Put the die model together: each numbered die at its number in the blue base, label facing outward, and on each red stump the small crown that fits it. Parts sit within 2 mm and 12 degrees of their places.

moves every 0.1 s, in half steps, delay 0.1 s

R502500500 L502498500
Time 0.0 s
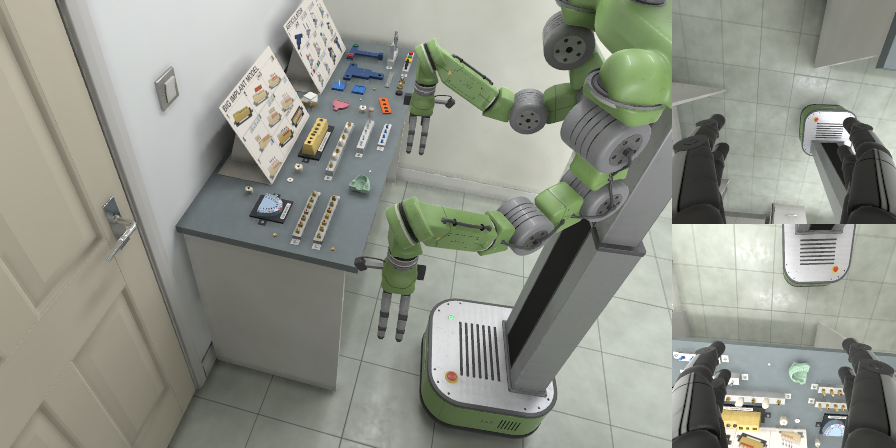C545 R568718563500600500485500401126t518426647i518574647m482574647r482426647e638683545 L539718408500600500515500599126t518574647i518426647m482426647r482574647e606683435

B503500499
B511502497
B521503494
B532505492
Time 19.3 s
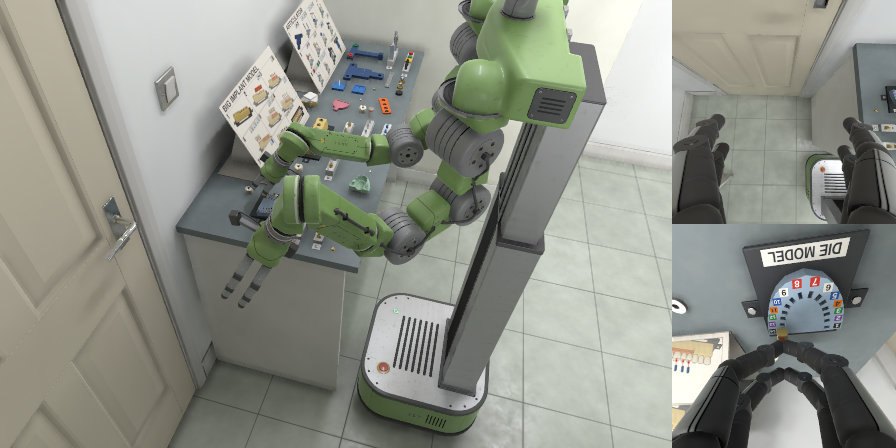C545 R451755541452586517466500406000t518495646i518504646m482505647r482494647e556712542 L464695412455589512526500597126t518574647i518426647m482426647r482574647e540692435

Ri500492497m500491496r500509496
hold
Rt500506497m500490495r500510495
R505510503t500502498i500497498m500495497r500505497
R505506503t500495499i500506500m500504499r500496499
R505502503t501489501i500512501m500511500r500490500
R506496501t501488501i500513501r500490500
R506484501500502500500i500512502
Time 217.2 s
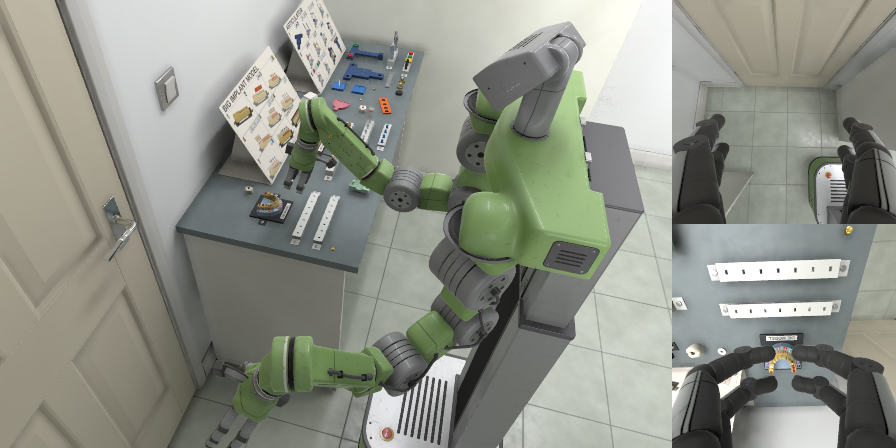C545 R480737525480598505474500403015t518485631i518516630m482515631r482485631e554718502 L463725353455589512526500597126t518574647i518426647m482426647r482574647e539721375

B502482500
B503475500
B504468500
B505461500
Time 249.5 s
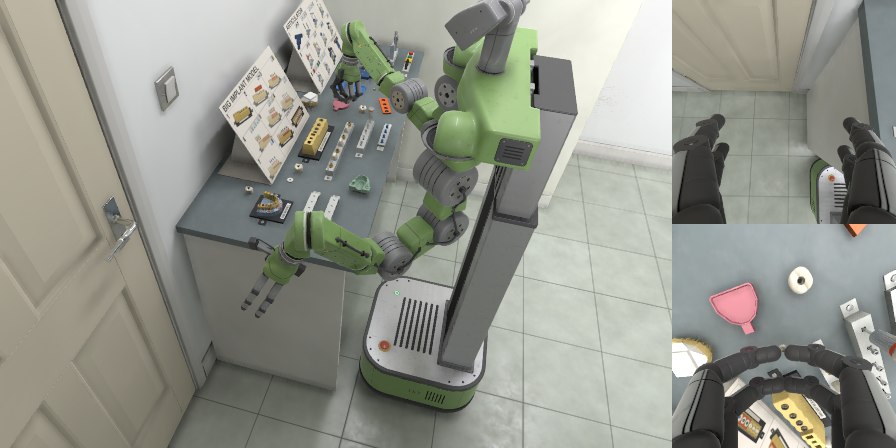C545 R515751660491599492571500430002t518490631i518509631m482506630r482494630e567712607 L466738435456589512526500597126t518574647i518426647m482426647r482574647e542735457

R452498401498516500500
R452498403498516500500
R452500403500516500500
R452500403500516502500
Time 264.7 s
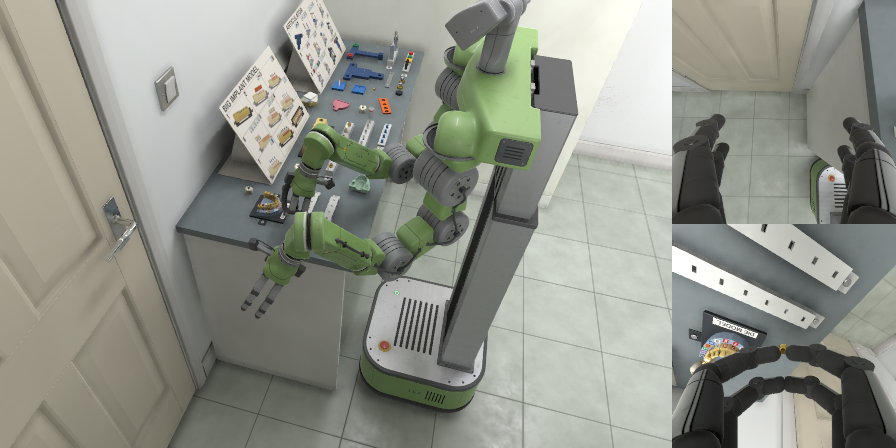C545 R471750514464593493518500402004t518490630i518510630m482506630r482494630e552731548 L466738435456589512526500597126t518574647i518426647m482426647r482574647e542735457

R432498557502524502500t500505497i500492495m500493496r500507496e455482509
R440498550502522502500
R447498546500520502500t500506497i500491495
R454500541500518502500
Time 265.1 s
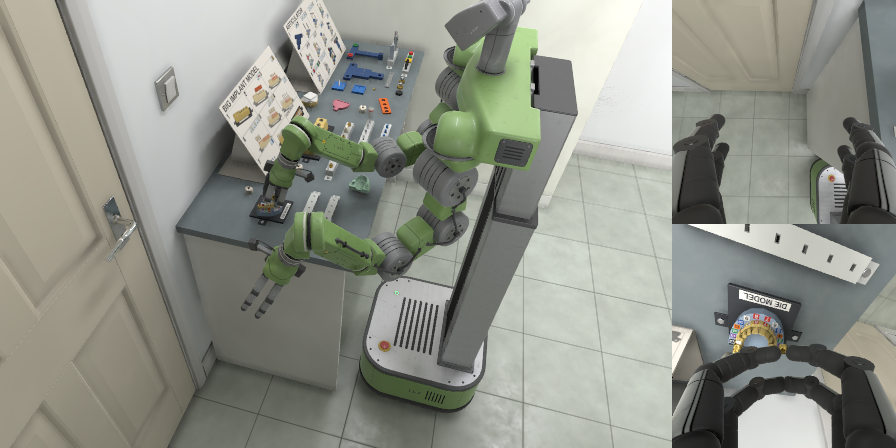C545 R459750524463593499503500400004t518490630i518510630m482506629r482494629e545728550 L466738435456589512526500597126t518574647i518426647m482426647r482574647e542735457

R459502536500514502500
R470510526500510500500
R484518515500506500500t500504498i500493497m500495498r500505498
R496522507t500502499i500495498m500497499r500503499
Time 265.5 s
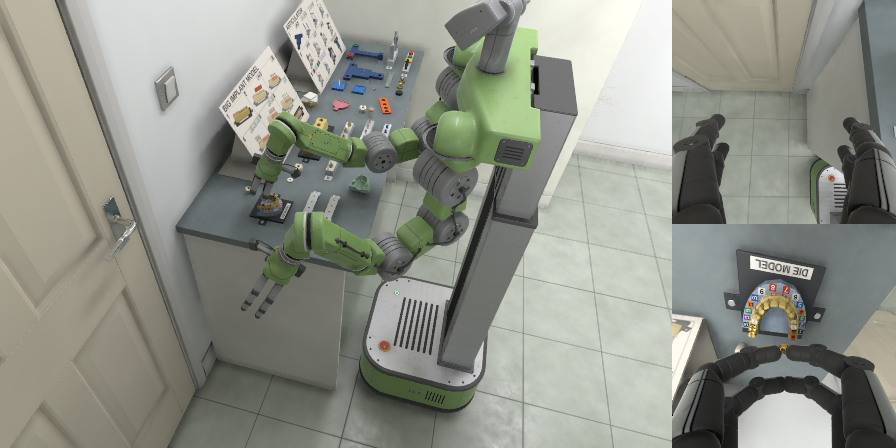C545 R450751531463593502493500400004t518490631i518510631m482506629r482494629e539725551 L466738435456589512526500597126t518574647i518426647m482426647r482574647e542735457

R502518502
R502510500500500502500
hold
hold
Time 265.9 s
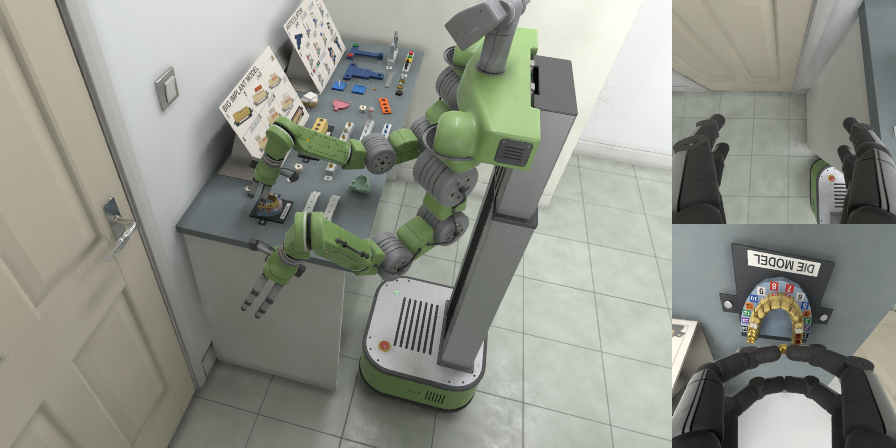C545 R449755532463593503492500400004t518490631i518510631m482506630r482494630e540727551 L466738435456589512526500597126t518574647i518426647m482426647r482574647e542735457

hold
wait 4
R503500495500504502500
R503502486499506504500
R504502482499508506500
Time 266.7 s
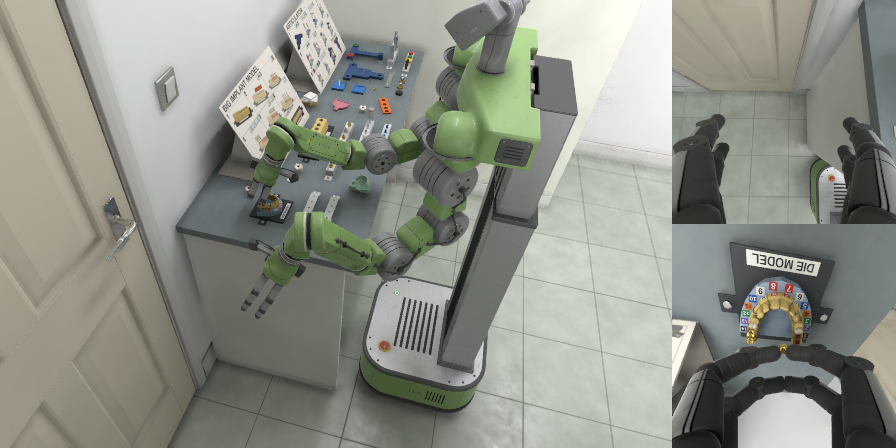C545 R449755531462593503491500400004t518490631i518510631m482506630r482494630e540727551 L466738435456589512526500597126t518574647i518426647m482426647r482574647e542735457

R503502484501506506500
R503506488
R503510495500502500500
R502510498
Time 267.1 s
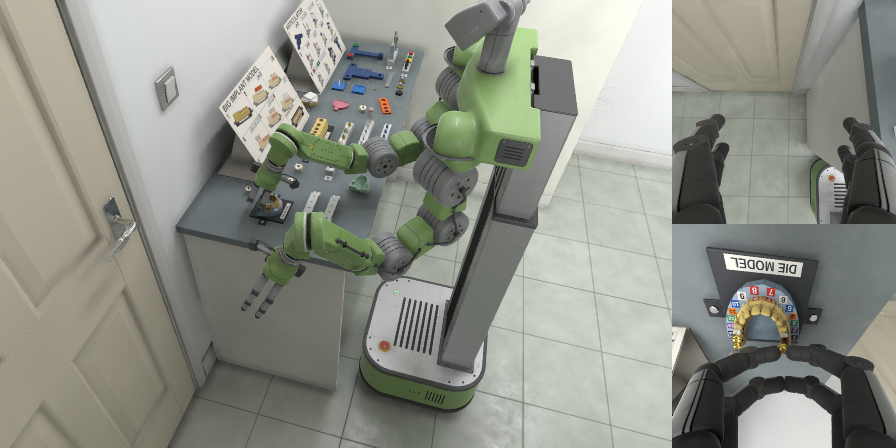C545 R449756528460591505487500401004t518490631i518510631m482506630r482494630e541729549 L466738434456589512526500597126t518574647i518426647m482426647r482574647e542735457

R502508500
R502506502
R503504503
R503504503
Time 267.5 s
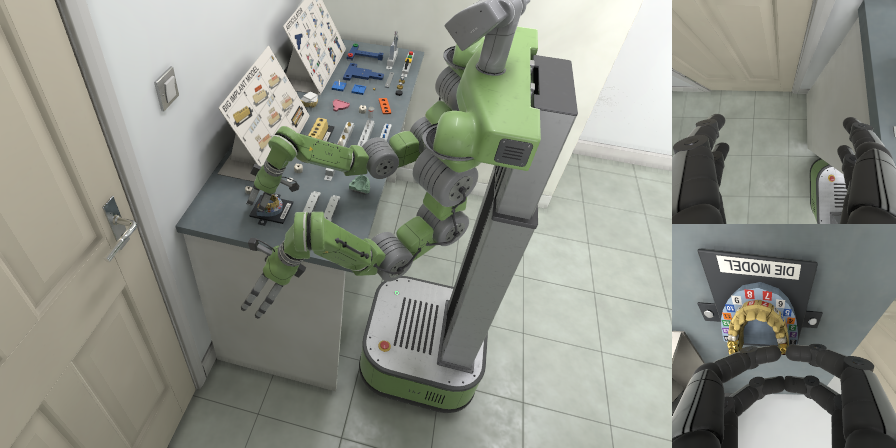C545 R449758528460591505486499401004t518490631i518510631m482506630r482494630e541730549 L466738435456589512526500597126t518574647i518426647m482426647r482574647e542735457

R502504500t500503498i500494497m500496498
Rt500504498r500505498
Ri500493496m500495497r500505497
Rt500505497i500492495m500494496r500506496
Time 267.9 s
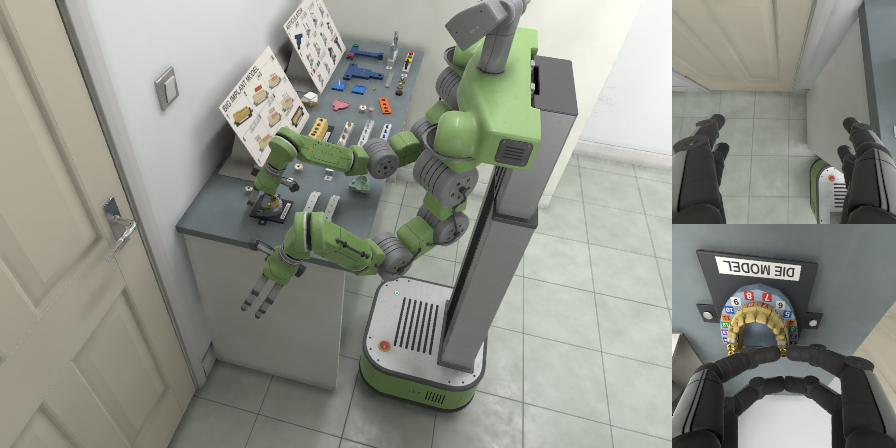C545 R449758528460591505486499401004t518490630i518510631m482506630r482494630e541730549 L466738435456589512526500597126t518574647i518426647m482426647r482574647e542735457

Ri500491495m500493496r500507496
Rt500504498i500493496m500494497r500505497
R502500502t500501499i500498499m500498499r500502499
R502498502t500499500i500501500m500501500r500499500
R502492502500496498500t500498500m500502500r500498500
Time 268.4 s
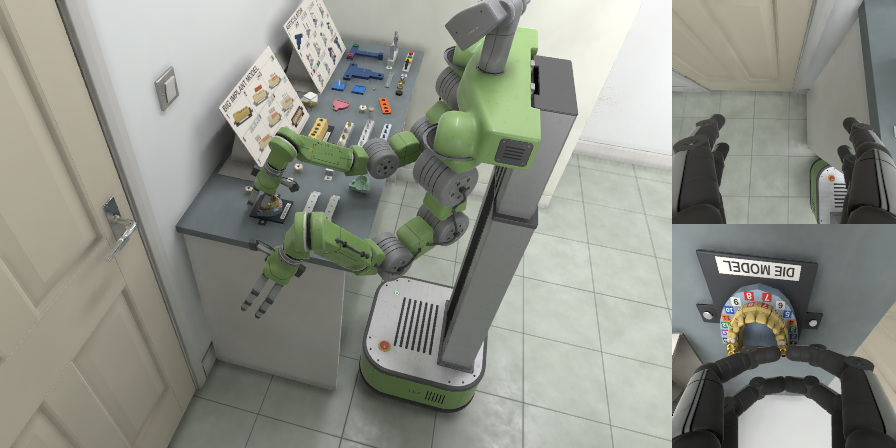C545 R449758528460592505486499401004t518490630i518510631m482506630r482494630e541730549 L466738435456589512526500597126t518574647i518426647m482426647r482574647e542735457

R502488500500494498500t500498500i500502500m500502500r500498500
R502488500500496498500t500497500i500503500m500503500r500498500
Rt500495500i500505500m500507500r500493500
Rt500497500
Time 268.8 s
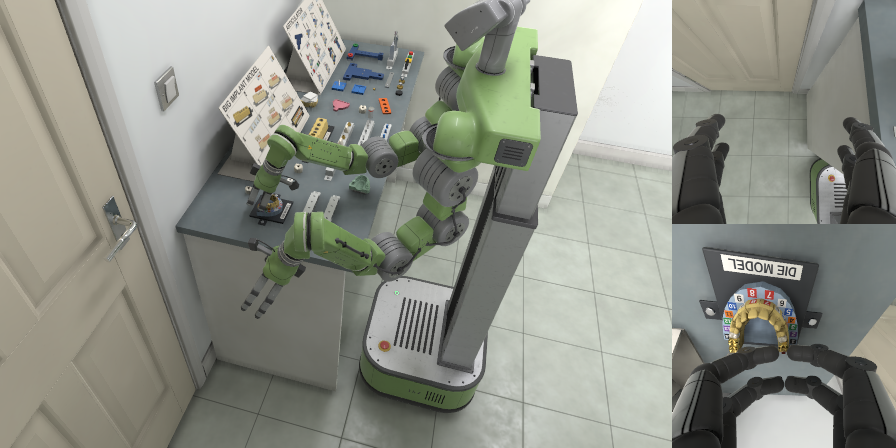C545 R449757527461592504489500401008t518488630i518512631m482508630r482492630e540729549 L466738435456589512526500597126t518574647i518426647m482426647r482574647e542735457

Rm500505500
Rt500505500i500496500m500497501r500503501
R502492500500496498500t500507501i500495500
R502490500500494498500t500506500
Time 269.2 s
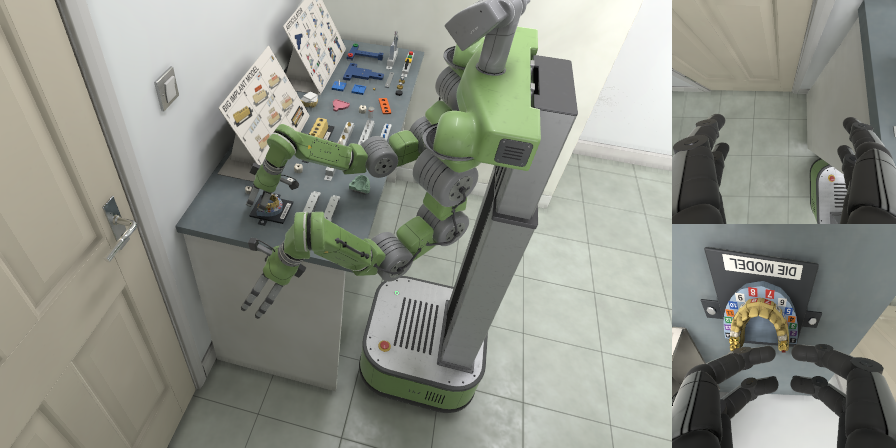C545 R449757527461592504489500401014t518485630i518515631m482514630r482486630e540728549 L466738435456589512526500597126t518574647i518426647m482426647r482574647e542735457

Rt500504500i500495500m500495500r500505500
R502500502t500504500i500495500m500494500r500505500
R502504502i500495500r500505500
R502508502t500504500i500495500
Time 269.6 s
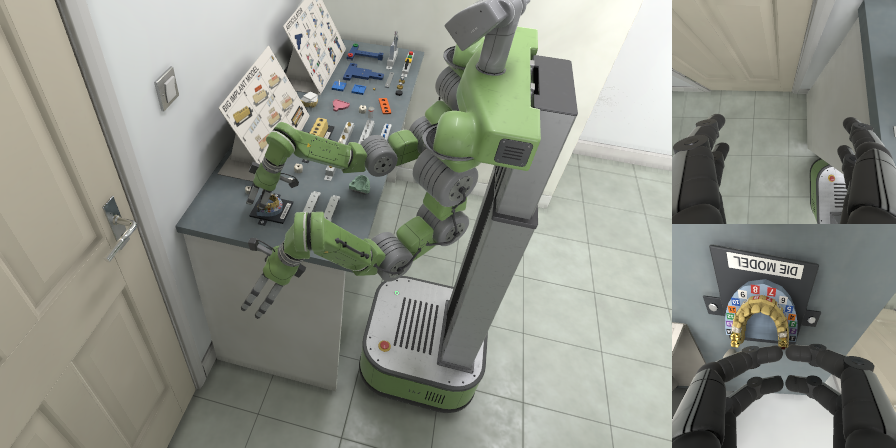C545 R449756527462593504491500400001t518492631i518509631m482508631r482492631e540727549 L466738435456589512526500597126t518574647i518426647m482426647r482574647e542735457

R504512501t500501498i500496497m500496497r500504497
R504514501t500504497i500493496m500492495r500508495
R502514500t500505496i500491494m500489493r500510493
R502514502r500510495
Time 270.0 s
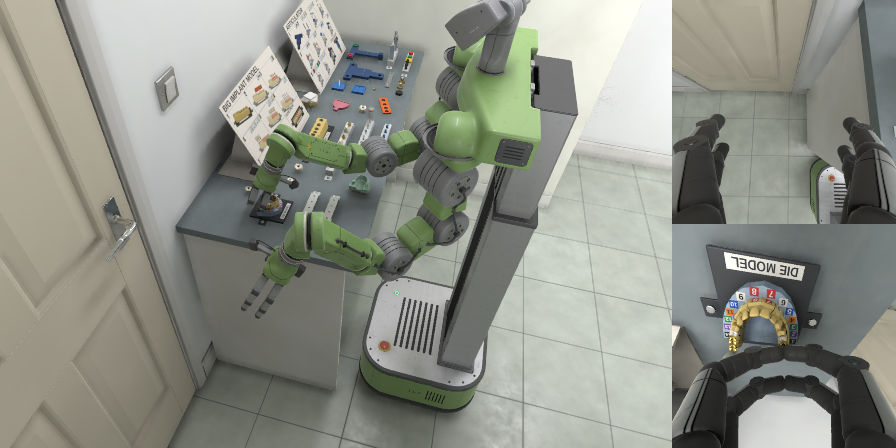C545 R449757527462592503491500400000t518494630i518506630m482506631r482494631e540728549 L466738435456589512526500597126t518574647i518426647m482426647r482574647e542735457

hold
Rm500491495
R503512503500500498500
hold
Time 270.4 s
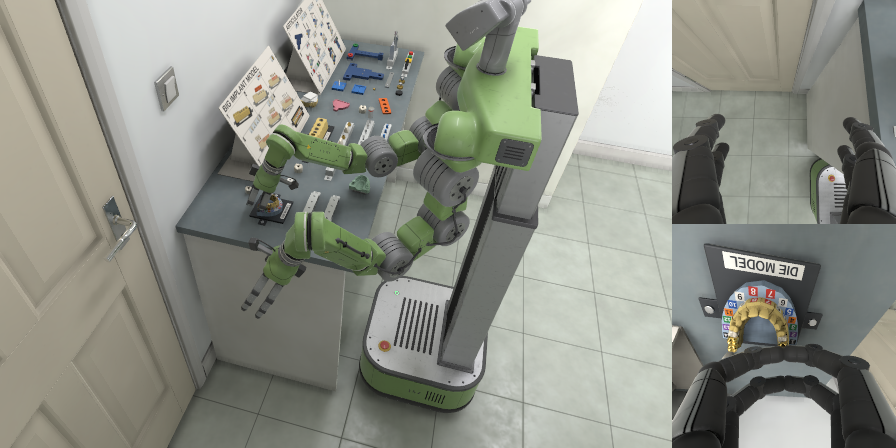C545 R449758527462592503491500400000t518494629i518506629m482506631r482494631e540728550 L466738435455589512526500597126t518574647i518426647m482426647r482574647e542735457

hold
R503506503500500500500i500492497
R503502503t500501499i500496498m500495496r500505496
R504498501t500495501i500504501m500503499r500496499
R504494501t500490502i500509501m500509500r500491500
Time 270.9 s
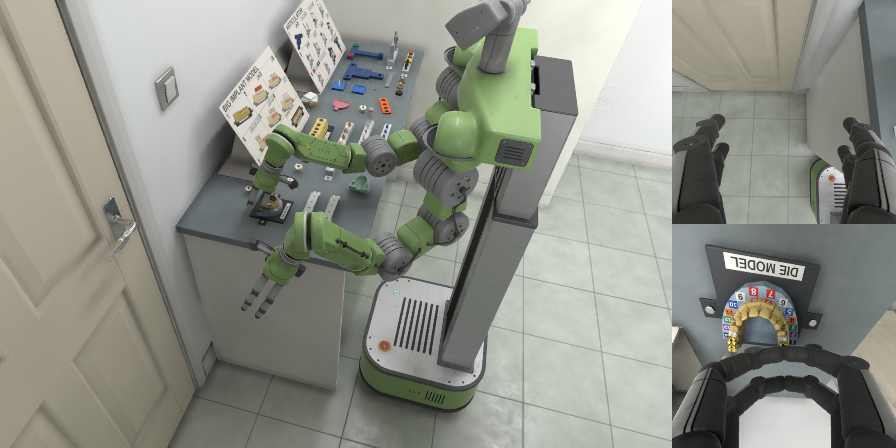C545 R449758527463593503491500400000t518494629i518506629m482506631r482494631e540728549 L466738435456589512526500597126t518574647i518426647m482426647r482574647e542735457

R504482501i500509501m500509500r500491500
R503472505i500507501
R510468521500506500500
R522474540500512500500
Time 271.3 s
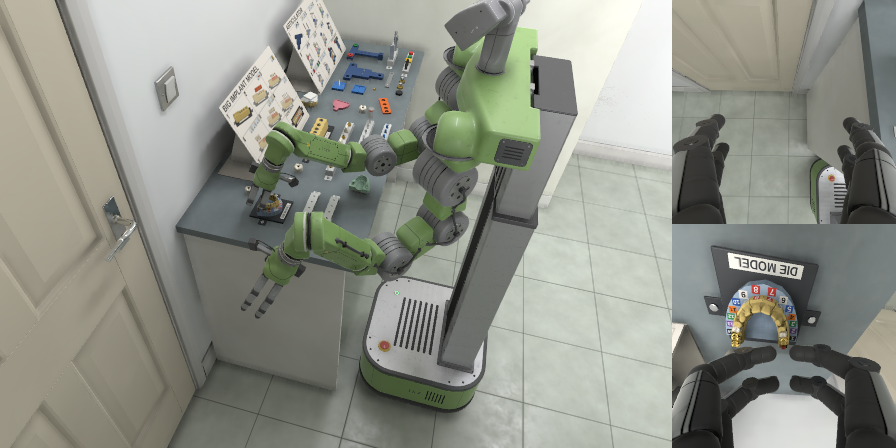C545 R449755528463593503491500400013t518485631i518514630m482514631r482486630e539727549 L466738435456589512526500597126t518574647i518426647m482426647r482574647e542735457

R533482563500520500500r500499500
R540490578498524500500
R547496592498528498500
R552500601498530498500
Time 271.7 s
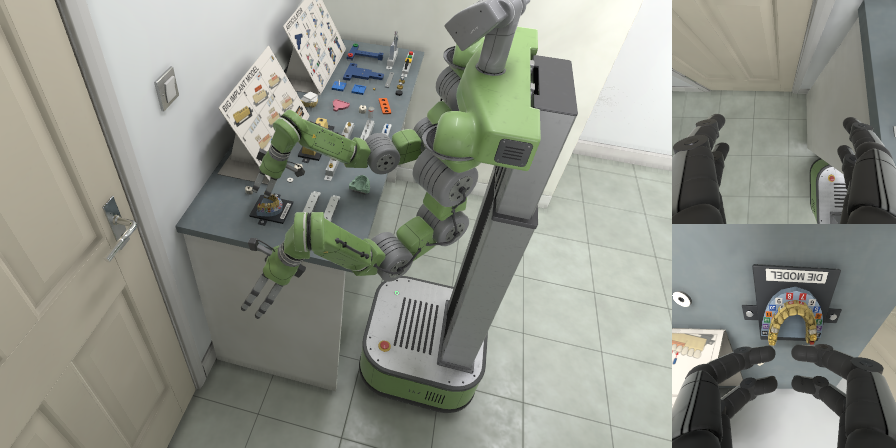C545 R454751539463593507479499402015t518484631i518515631m482515631r482485630e543729554 L466738435456589512526500597126t518574647i518426647m482426647r482574647e542735457

R553500604500532498500
R553500604500534498500
R555500604501534496500
R555500604499532496500e537500537 Le498502500
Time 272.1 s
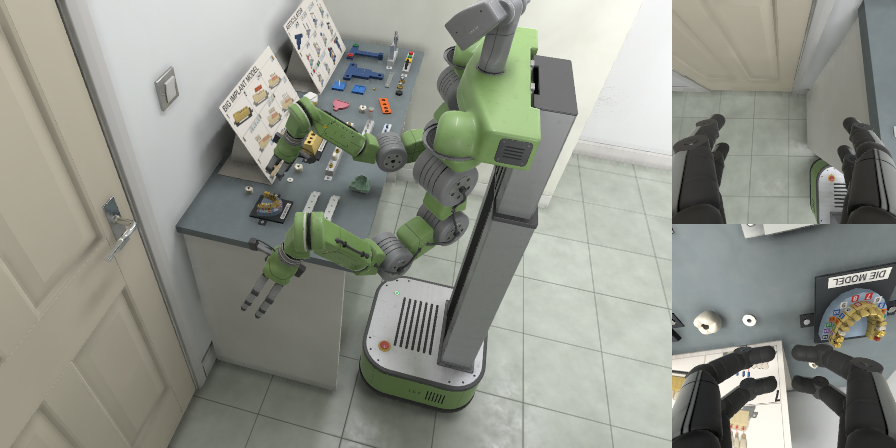C545 R465751559466593514459498409015t518484631i518515631m482515631r482485630e551733562 L466738435456589512526500597126t518574647i518426647m482426647r482574647e542735457

R555500604499532496500
R555500604500534498500
R555502604500534498500
R555500604500532498500 L502498500
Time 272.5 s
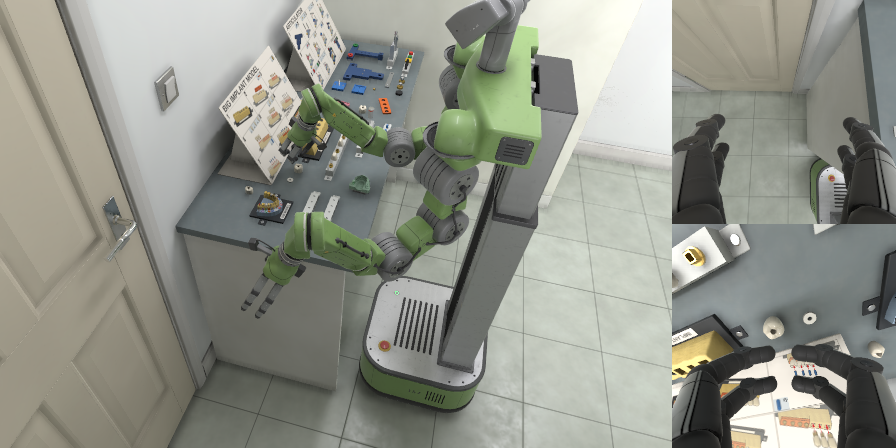C545 R476751581472594520439498421015t518484631i518515631m482515631r482485630e559734569 L466738435456589512526500597126t518574647i518426647m482426647r482574647e542735457

R555498604500532498500
R555500602499532496500
R555500602499534496500
R555500602500534498500
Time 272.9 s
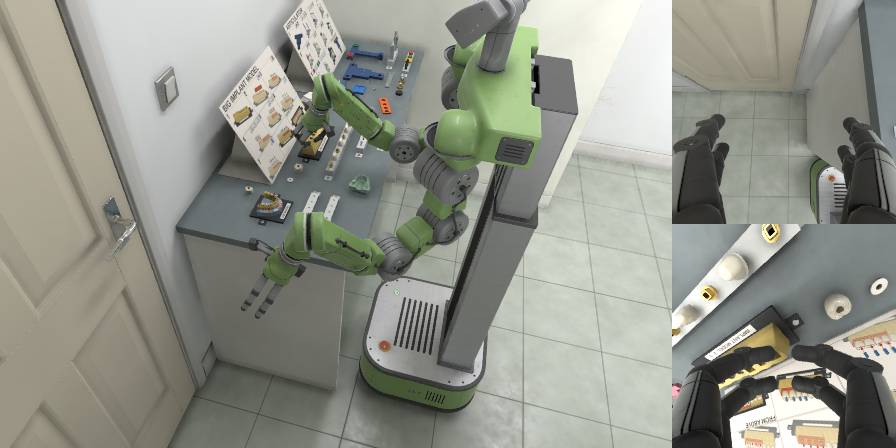C545 R487751602478594525423499436015t518484631i518515631m482515631r482485630e564734575 L466738435456589512526500597126t518574647i518426647m482426647r482574647e542735457

R556500600500532498500
R556500600500532498500
R556500600498532498500
R556498600498532500500
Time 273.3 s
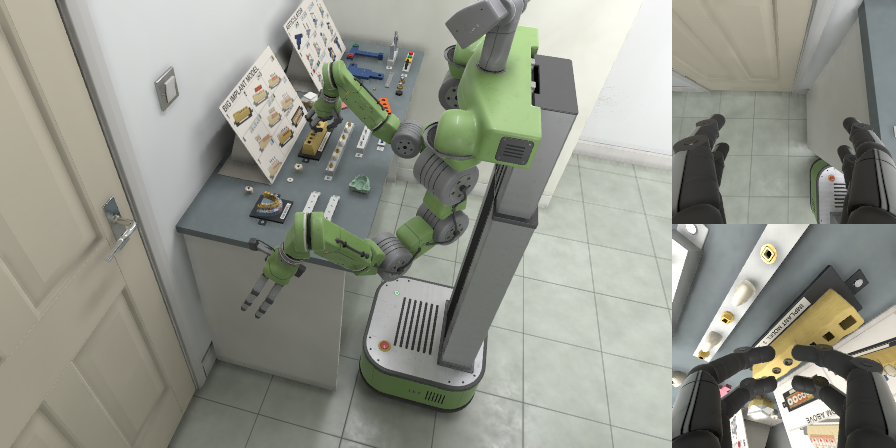C545 R498751623485595528410499456015t518484631i518515631m482515631r482485630e567734581 L466738435456589512526500597126t518574647i518426647m482426647r482574647e542735457

R556498600500532500500
R558500601500532500500
R556500598500532500500
R556500598500532500500
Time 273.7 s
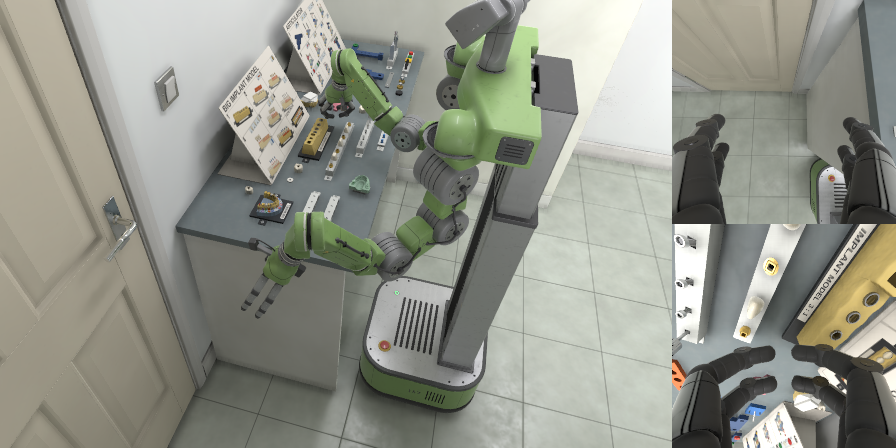C545 R509751643492595529403499477015t518484631i518515631m482515631r482485630e568733589 L466738435456589512526500597126t518574647i518426647m482426647r482574647e542735457

R556498598500532500500
R557498596500532500500
R557498596498532500500
R557500596498532500500
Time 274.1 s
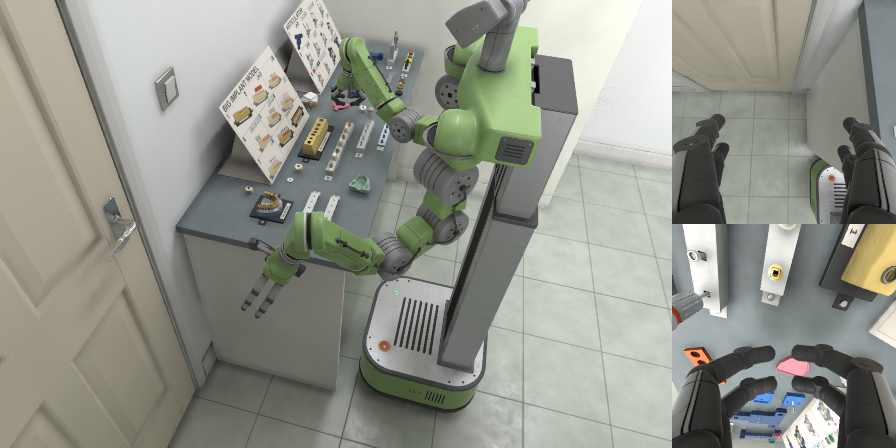C545 R521752664499596529400499500015t518484631i518515631m482515631r482485630e568732599 L466738435456589512526500597126t518574647i518426647m482426647r482574647e542735457

R557498596500532500500
R555500596500532500500
R555498596500530500500
R555498594500530500500
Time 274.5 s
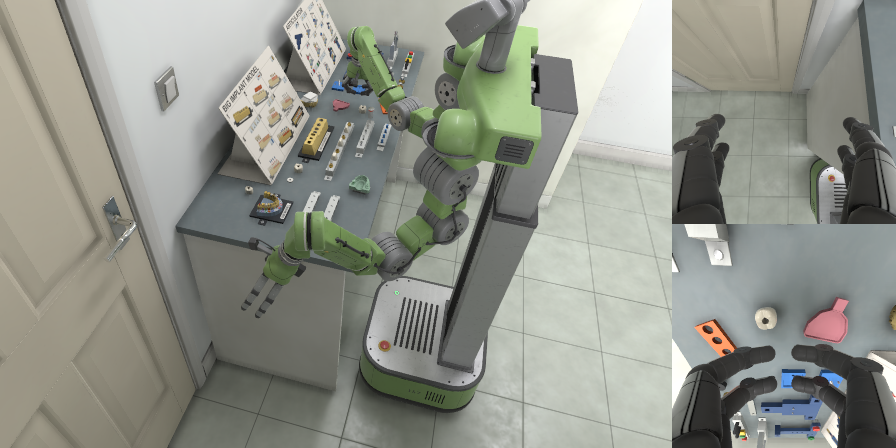C545 R533752686506596526403499525015t518484631i518515631m482515631r482485630e567728615 L466738435455589512526500597126t518574647i518426647m482426647r482574647e542735457

R555498594500532500500
R554498592500532500500
R551500587502528500500
R546504578502526500500
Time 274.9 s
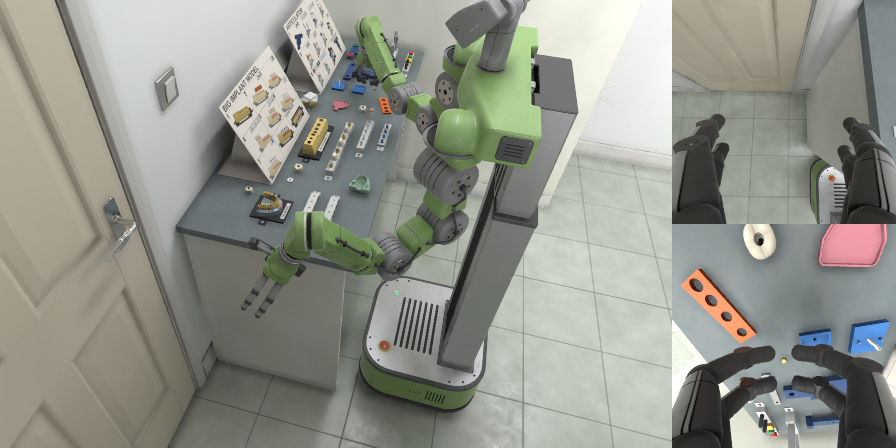C545 R543752703512597523410500544015t518484631i518515631m482515631r482485630e568723626 L466738435455589512526500597126t518574647i518426647m482426647r482574647e542735457

R535518563502522500500
R525530546502516500500
R515540526502508500500
R506538510
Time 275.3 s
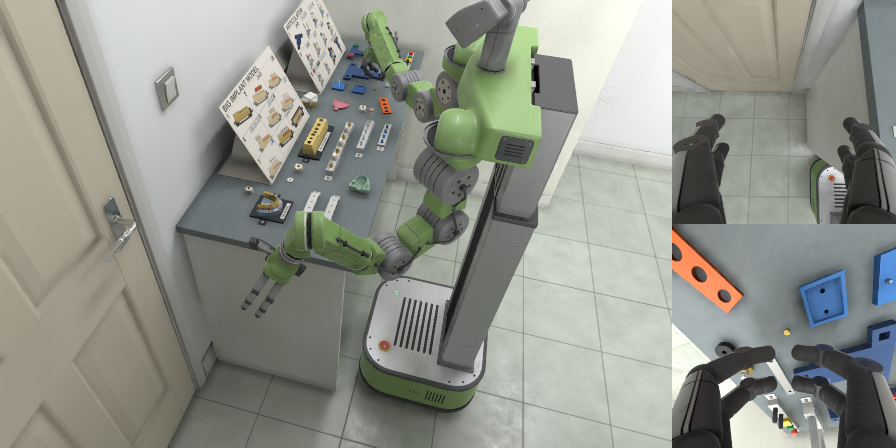C545 R551756717515597521418501558015t518484631i518515631m482515631r482485630e570718636 L466738435455589512526500597126t518574647i518426647m482426647r482574647e542735457

R500532500
R499522496
R499510496
hold
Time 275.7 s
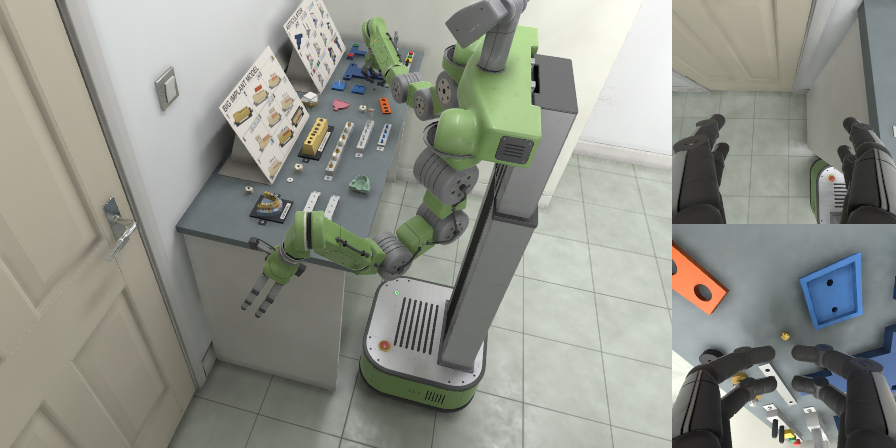C545 R552762719515597521419500559015t518484631i518515631m482515631r482485630e570721636 L466738435456589512526500597126t518574647i518426647m482426647r482574647e542735457

R500498498
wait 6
R501498496
hold
hold
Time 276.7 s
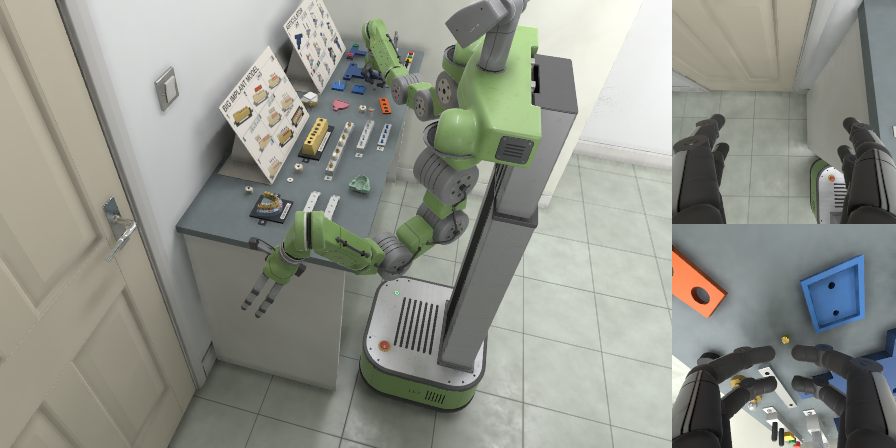C545 R552763718515597521419500558015t518484631i518515631m482515631r482485630e570722636 L466738435456589512526500597126t518574647i518426647m482426647r482574647e542735457

R500496498
hold
R500498498
R500508500500502500500
R502516502500504502500
R501522504
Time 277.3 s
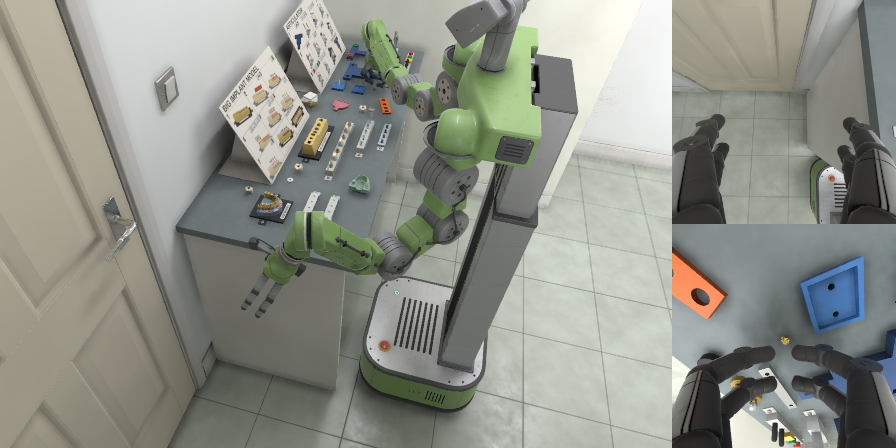C545 R552764719515597521419500559015t518484631i518515631m482515631r482485630e570722636 L466738435456589512526500597126t518574647i518426647m482426647r482574647e542735457

R502522502500502500500
R502518498
R500510498
R500506498
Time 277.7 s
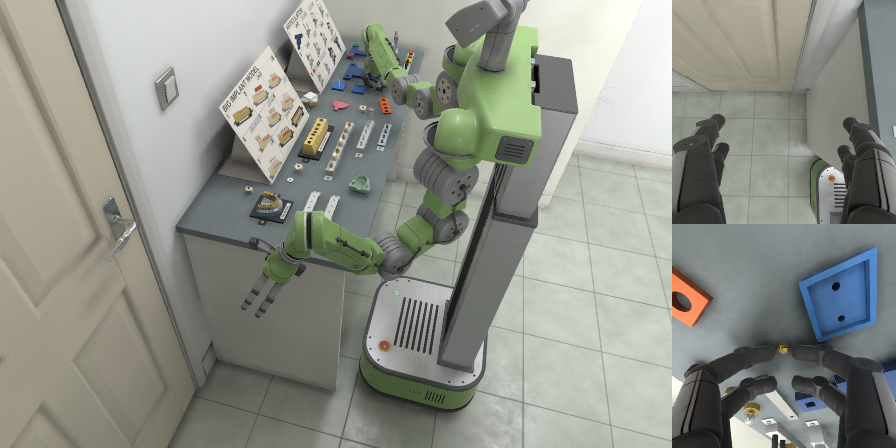C545 R552768719516597520420500560015t518484631i518515631m482515631r482485630e570722636 L466738435456589512526500597126t518574647i518426647m482426647r482574647e542735457

R500502498
hold
Rt501500500
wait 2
Rt500505500i500495500m500495500r500505500
hold
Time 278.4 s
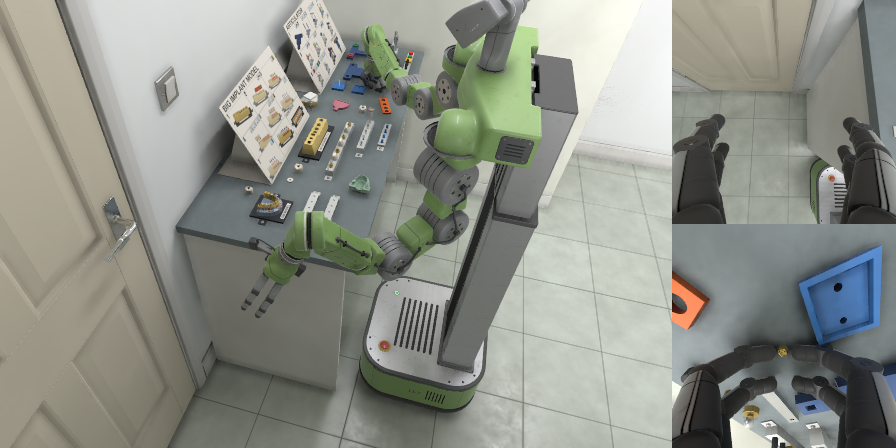C545 R552769719515597520420500560014t519485630i518515630m482515631r482485630e570722636 L466738435456589512526500597126t518574647i518426647m482426647r482574647e542735457

Rm500495500
Rt500498500i500500501m500495500r500505500
Ri500501500m500495500r500505500
Rm500495500r500505500
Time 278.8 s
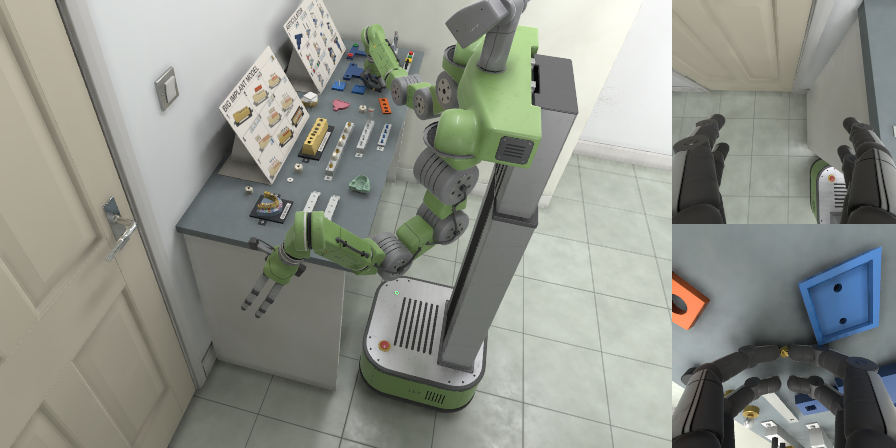C545 R552769719515597520420500560008t519488630i518512631m482510631r482490630e570723636 L466738435456589512526500597126t518574647i518426647m482426647r482574647e542735457

Ri500499500m500498500r500502500
Rt500502500i500496499m500497498r500502498
Rt500505498i500493497m500494496r500505496
Rt500506498i500492496m500493495r500507495
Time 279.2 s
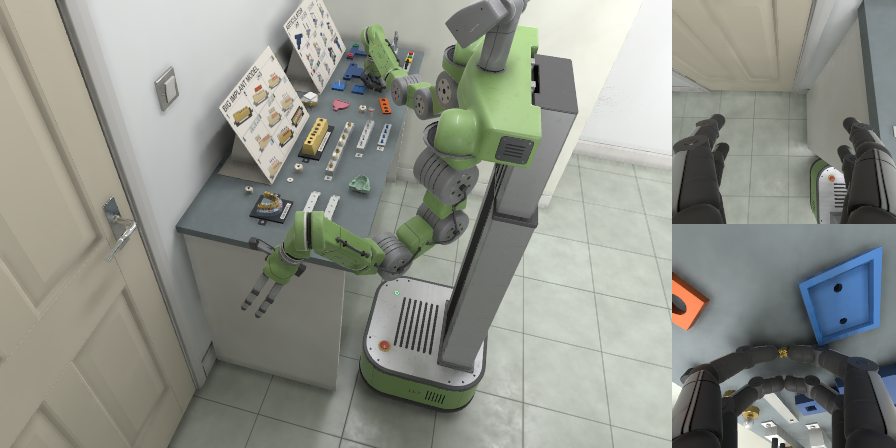C545 R552769719515597520420500560008t519487630i518511630m482507631r482493631e570723636 L466738435456589512526500597126t518574647i518426647m482426647r482574647e542735457

Rt500503499i500496498m500496497r500504498
Ri500496499m500497499
Rt500501500i500497499m500498499r500503499
hold
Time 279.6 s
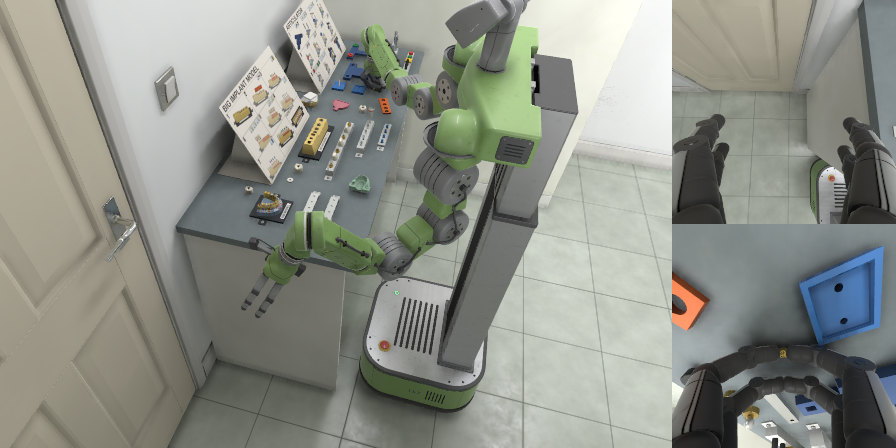C545 R552769719515597520420500560005t519489629i518510630m482506630r482493630e570723636 L466738435456589512526500597126t518574647i518426647m482426647r482574647e542735457

hold
Ri500498499m500498499r500502499
Rt500501500i500499500m500499500r500501500
Rt500499500i500501500m500501500r500499500
Rt500498500i500502500m500502500r500498500
Rt500497500i500503500m500502500r500497500
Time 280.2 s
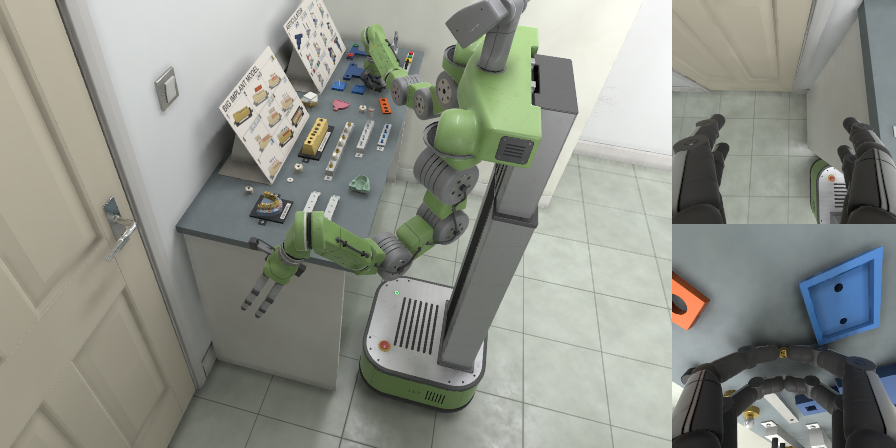C545 R552769719516597520420500560008t519488630i518511630m482508630r482492630e570723636 L466738435456589512526500597126t518574647i518426647m482426647r482574647e542735457

Rt500497500i500503500m500503500r500497500
Rt500495501i500505501m500504500r500496500
Rt500495501
Ri500505501
Rt500497500i500504500
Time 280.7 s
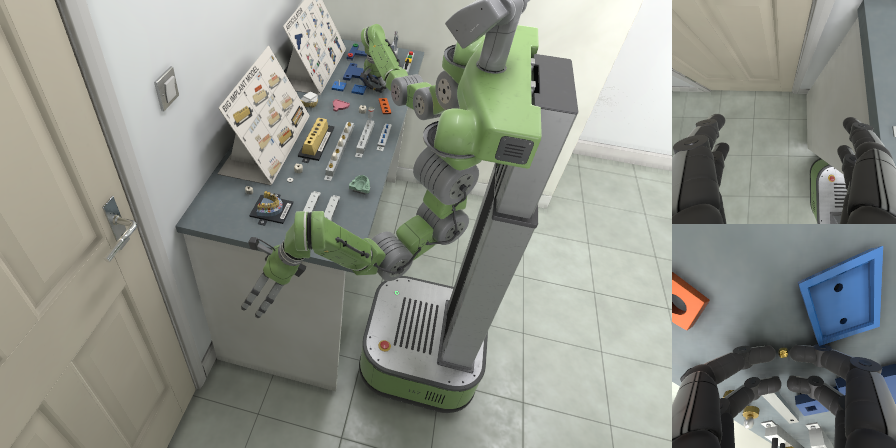C545 R552769719516597520420500560014t519484630i518514630m482511630r482489630e570723636 L466738435456589512526500597126t518574647i518426647m482426647r482574647e542735457

hold
Rt500499500
hold
Ri500500501
Rt500501501
R502498498
R504496501i500499501
R504494501t500501500
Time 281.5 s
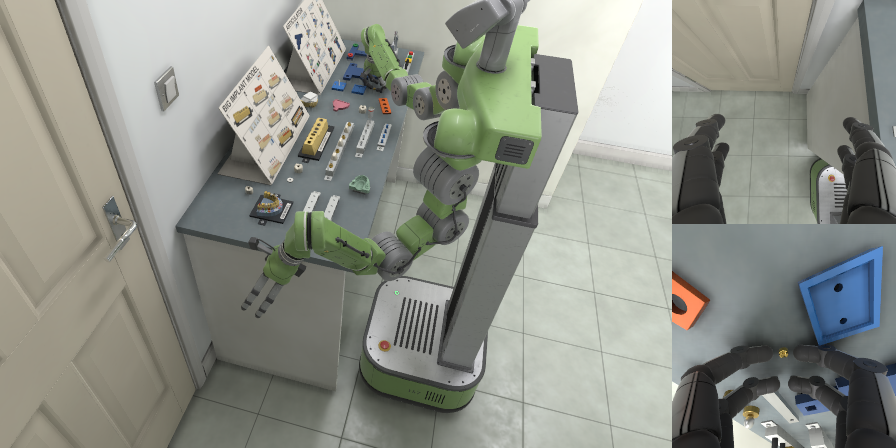C545 R552769719516597520420500560019t519482630i518517630m482512630r482488630e570723636 L466738435456589512526500597126t518574647i518426647m482426647r482574647e542735457

R504496501
Rt500502500i500498500m500503500r500498500
Rr500497500
Ri500499500m500503500
